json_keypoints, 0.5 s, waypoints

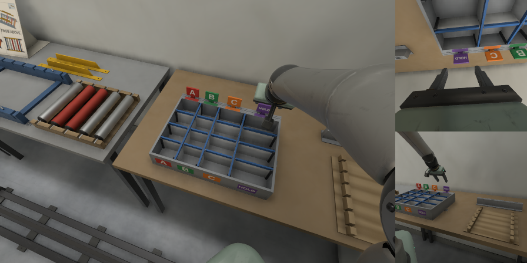R 418 470 182, 45 36 -82, -63 78 0, 65. Base. Camera -28 212 635, 32 50 -80, 84 -54 0
{"arm": {"points": [363.5, 426.3, 279.8, 444.4, 436.4, 182.0, 391.0, 502.9, 181.9]}, "base": [0.0, 0.0, 0.000]}

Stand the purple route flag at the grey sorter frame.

{"arm": {"points": [354.7, 419.6, 287.8, 435.4, 429.3, 189.8, 382.1, 495.8, 189.5]}}
